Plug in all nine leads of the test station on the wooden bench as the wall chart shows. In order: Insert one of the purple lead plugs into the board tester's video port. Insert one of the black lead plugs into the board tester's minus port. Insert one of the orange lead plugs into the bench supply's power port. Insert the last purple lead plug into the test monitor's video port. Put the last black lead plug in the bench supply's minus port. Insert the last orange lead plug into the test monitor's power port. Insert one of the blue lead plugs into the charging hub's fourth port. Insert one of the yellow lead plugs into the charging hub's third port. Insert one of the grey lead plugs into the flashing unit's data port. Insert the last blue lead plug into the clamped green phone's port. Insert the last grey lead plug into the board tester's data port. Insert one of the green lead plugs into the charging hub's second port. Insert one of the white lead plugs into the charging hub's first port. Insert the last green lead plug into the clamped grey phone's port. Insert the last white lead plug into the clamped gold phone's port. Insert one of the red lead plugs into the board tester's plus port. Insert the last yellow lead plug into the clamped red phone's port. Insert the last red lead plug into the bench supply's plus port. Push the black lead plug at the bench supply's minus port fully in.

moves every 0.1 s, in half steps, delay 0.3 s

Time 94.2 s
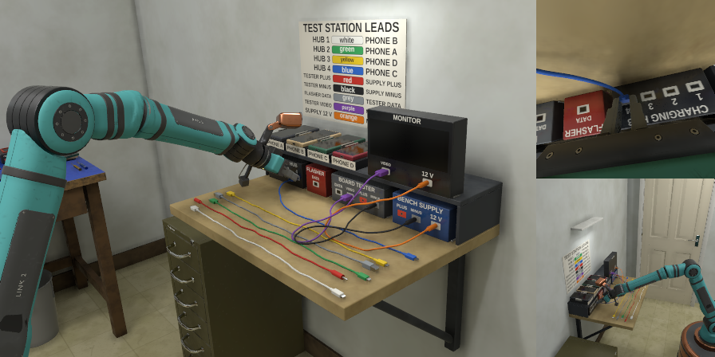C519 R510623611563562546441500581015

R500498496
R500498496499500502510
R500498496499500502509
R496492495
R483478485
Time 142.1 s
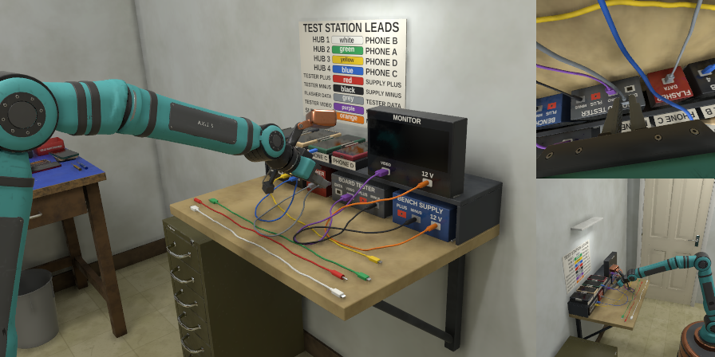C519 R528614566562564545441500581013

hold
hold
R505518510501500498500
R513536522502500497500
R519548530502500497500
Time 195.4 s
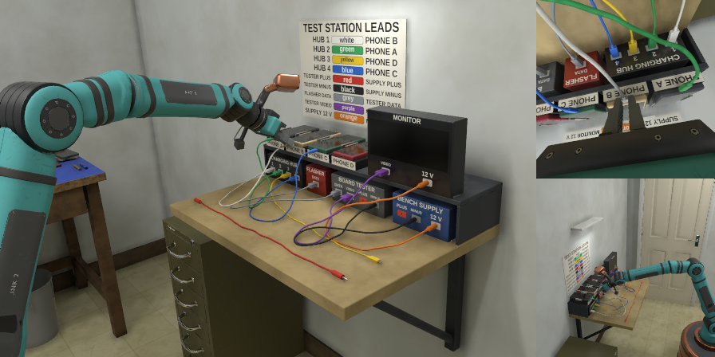C519 R509597612562564545441500580011

R503496499
R499498495
hold
R499496495
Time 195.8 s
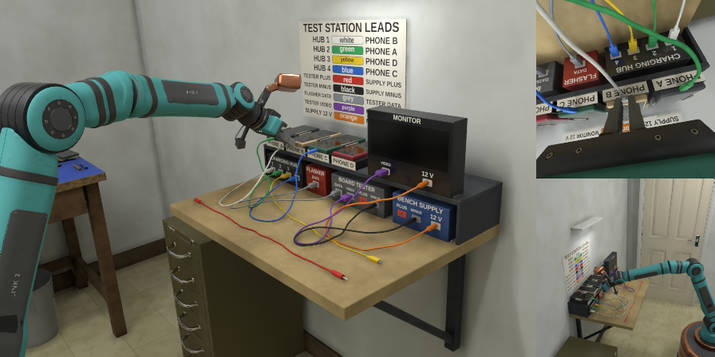C519 R510597612561565545441500580011

R499496495
R499496495500500500500
hold
hold
hold
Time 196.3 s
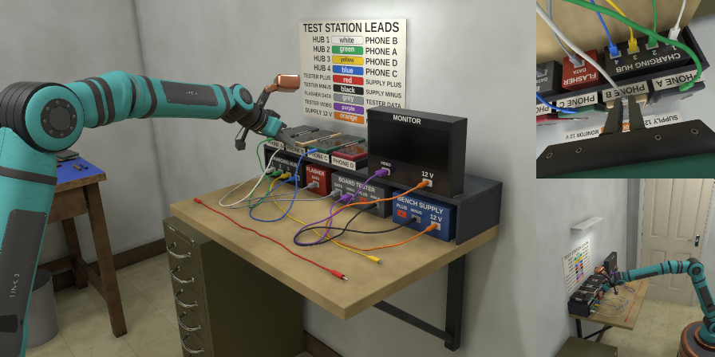C519 R510597612562563546440500580011

R500496496
R500496496500500500510
R500496496500500500509
hold
hold
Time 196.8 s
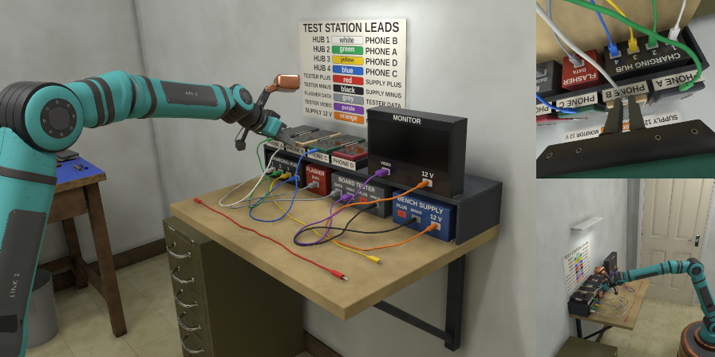C519 R510597612562563547440500580011

R498496496
R481484484
R460472469
R431466447500502500500
R408468431500500500500
R395476423500496500500
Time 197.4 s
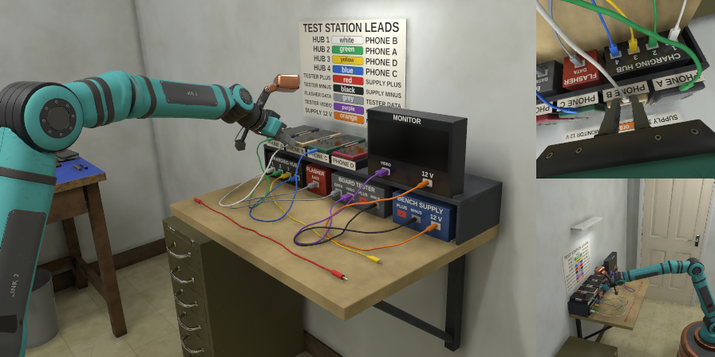C519 R509596612562563546440500580020

R391480421500490500500
R399490435500478500500
R410498451500464500500
R425508469502456501500
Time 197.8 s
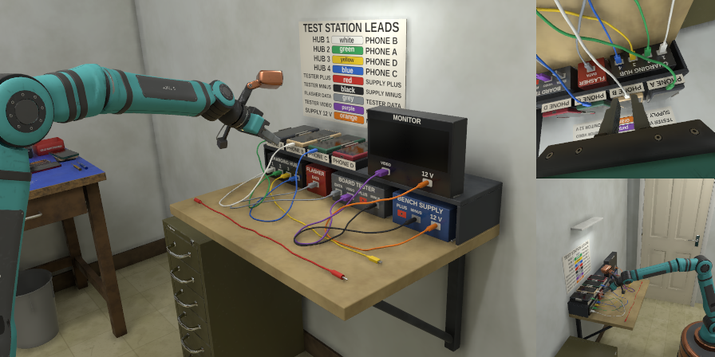C519 R498592604562563546440500580020

R438512479503452499497
R450512486503452499500
R457512490503454499500
R462510493503454499500
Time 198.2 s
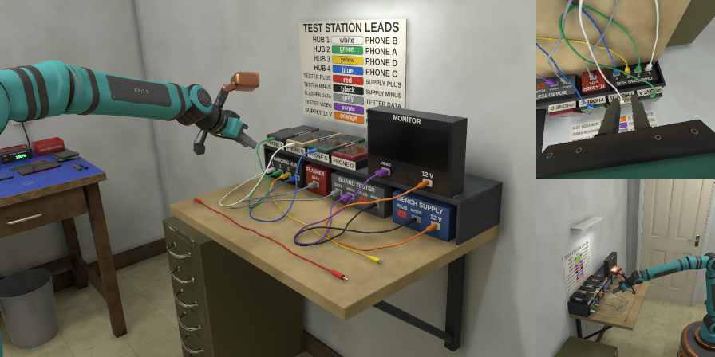C519 R480591593554562556428500569020

R461512495504454500500
R461510495505454499500
R459512494504452500500
R458510496504452500500
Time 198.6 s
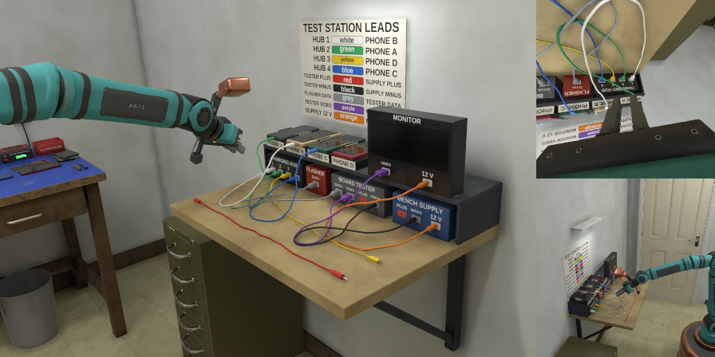C519 R472594592538562569412500548017

R458512496504450500500
R459512494504452500500
R459512494504450500500
R459512494504450500500
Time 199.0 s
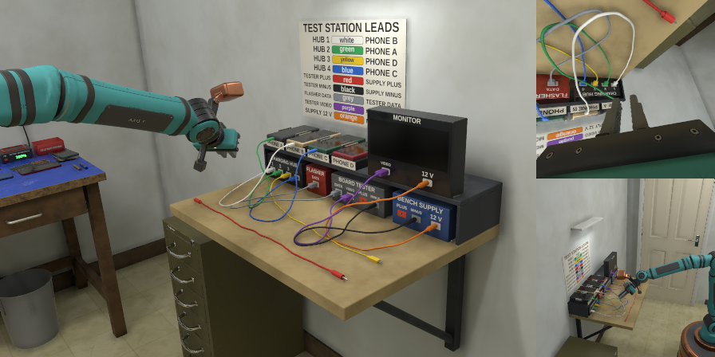C519 R466596591519560578403500523017

R459512494504450500500
R457514493503452502500
R458516491503452502500
R458518491503450502500
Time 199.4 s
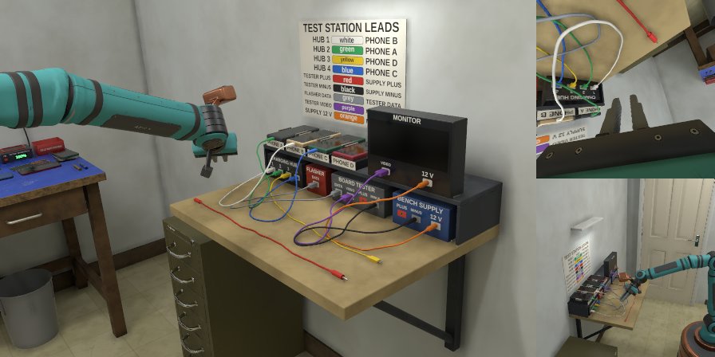C519 R459598590497558581400501496017

R459520494503450502500
R458530496502450504500
R456542499501452503500
R460564504501460503500
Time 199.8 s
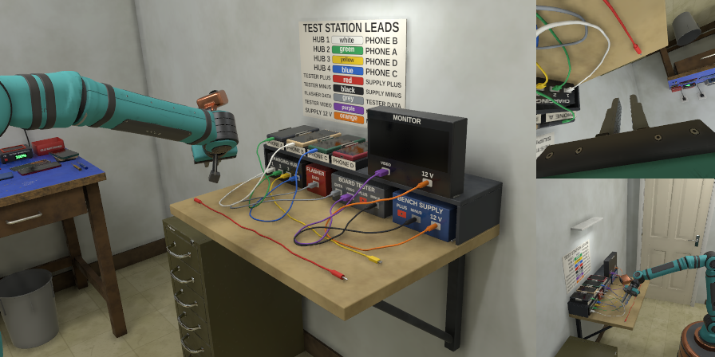C519 R452601590475556579405501469017

R468582511
R479572511499488502500
R490544505
hold
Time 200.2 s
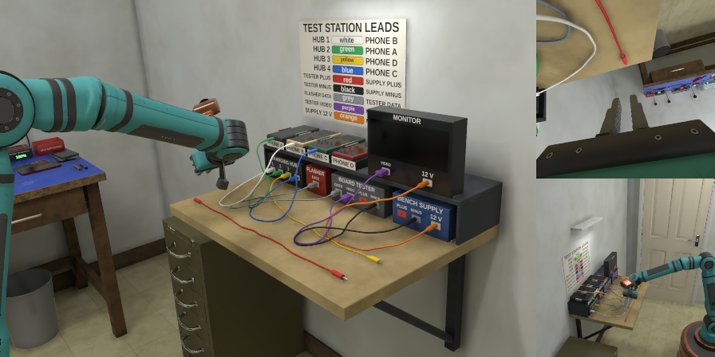C519 R445608590454555570417501445017

hold
hold
hold
hold
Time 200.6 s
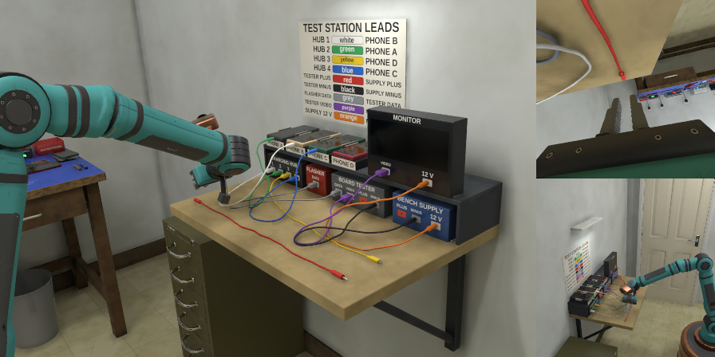C519 R443617591450554567420500441017

R500498500
hold
hold
R499498497
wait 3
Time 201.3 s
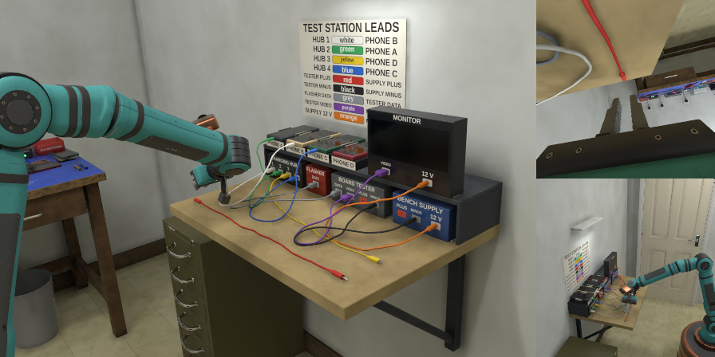C519 R443617592450555567420500441017

R490520508
R484542519
R480556521
R484552519
R489540510
R493528503
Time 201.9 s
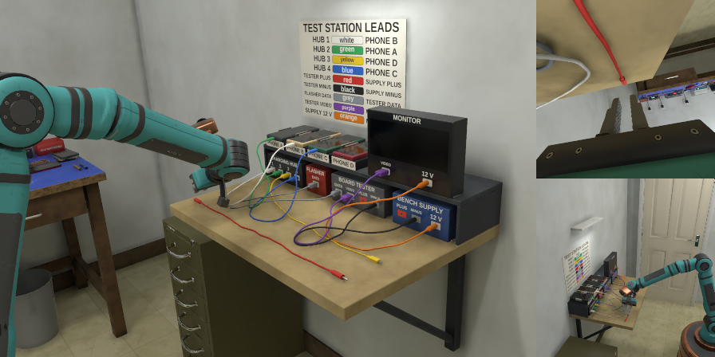C519 R441621593450555567420500441017

R498516499
R499508497
hold
hold
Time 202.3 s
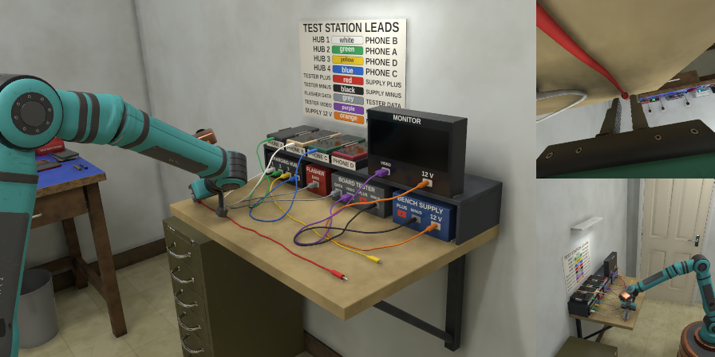C519 R440629595450555567420500440017

hold
R499496497500500500483
hold
hold
hold
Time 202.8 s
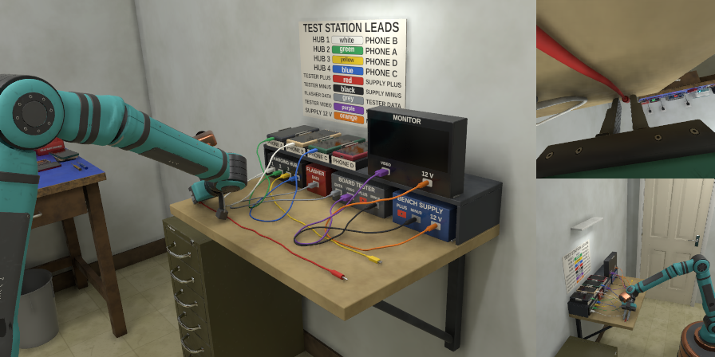C519 R440630595450555567420500441017

R501486498500504500500
R501466498500510500500
R503446495500520500500
R504438493501530498500
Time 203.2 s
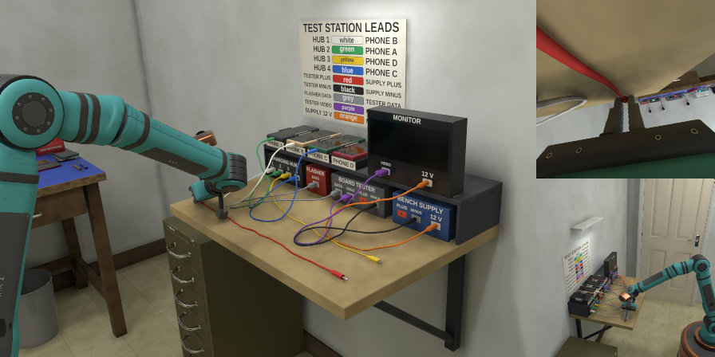C519 R440629595450555567420500441009

R506438490501538498500
R506440490501542498500
R507450492502538501500
R503468495
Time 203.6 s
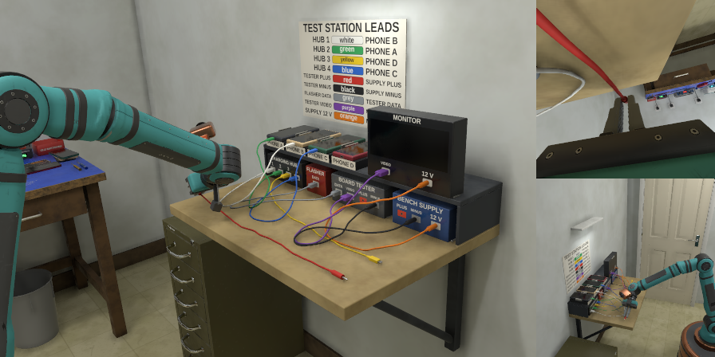C519 R440622595458555573413500450009

hold
R501494498
hold
hold
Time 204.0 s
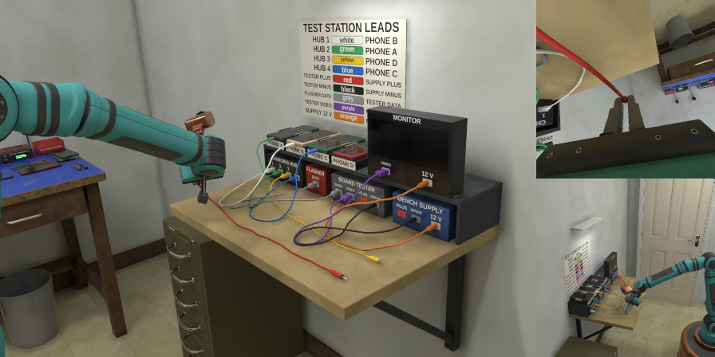C519 R441615594473554579405499468009

hold
R513476501500516500500
R531454502500532500500
R545434503501546498500
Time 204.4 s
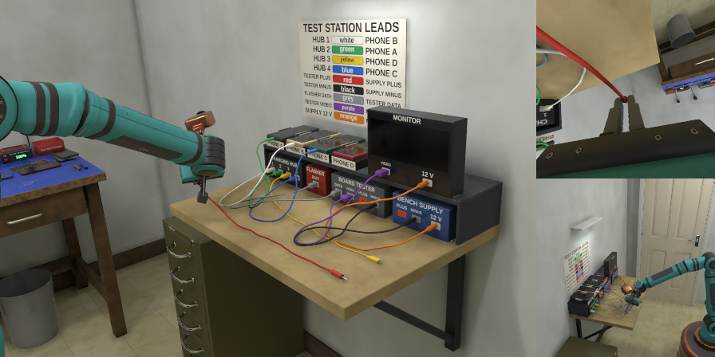C519 R442615594473554580405500468009

R550428502499552497500
R553430501499552497500
R555430498501552498500
R561434492501552498500
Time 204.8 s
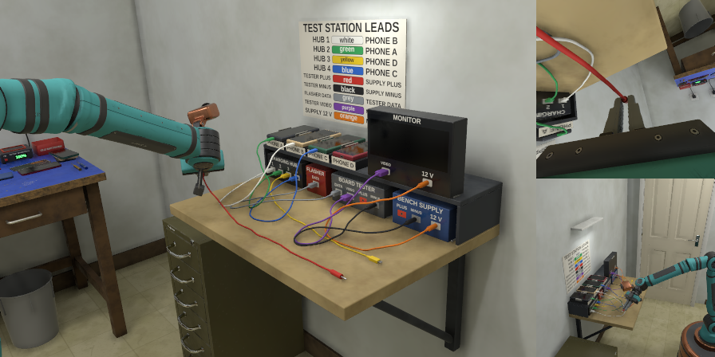C519 R445609594484554582402499481009

R567438482501552498500
R582446465501552498500
R595456447501552498500
R607470427500548500500
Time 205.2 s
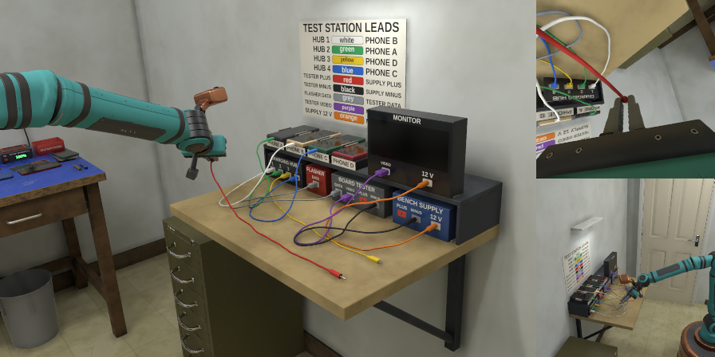C519 R456597594511555583401500514009

R614482412500542500500
R617492402498538499500
R620498397498536499500
R620500397498536499500
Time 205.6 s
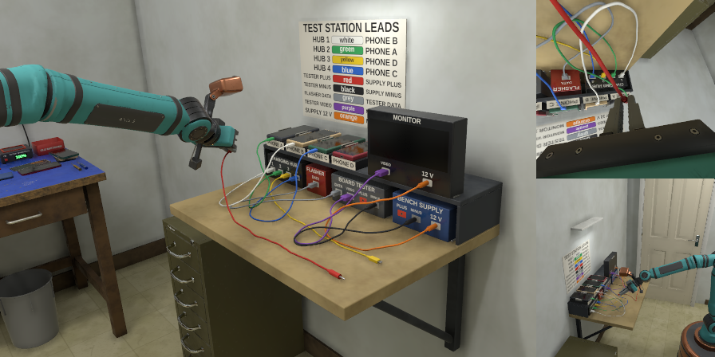C519 R471591586533554577408499540009

R621500395499536497500
R618500396499536497500
R618500396498536499500
R621504400498536499500
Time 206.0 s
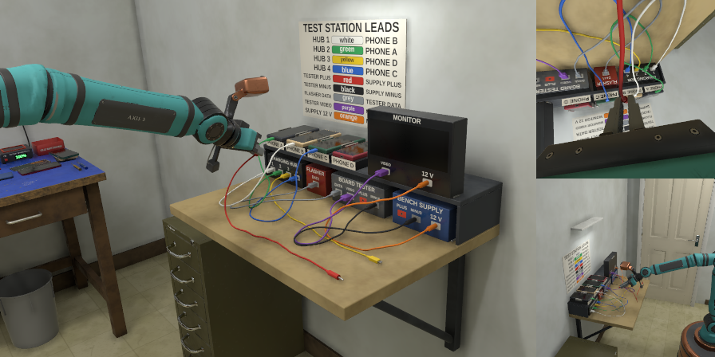C519 R490590570548555569418499558009

R623510408498534499500
R622528436498530499500
R619546469500522500500
R607568504500514500500
